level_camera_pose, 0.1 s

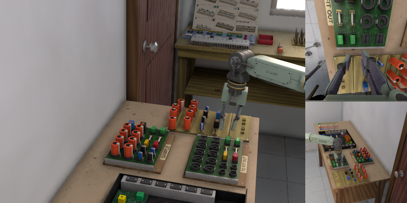R 291 742 1372, -8 100 2, -97 -8 24, 29. Base. Camera 809, 1 43 90, 100 -3 0
R573686593492600502403492524029 B500500500

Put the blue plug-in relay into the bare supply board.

R572686609495600501403495524029
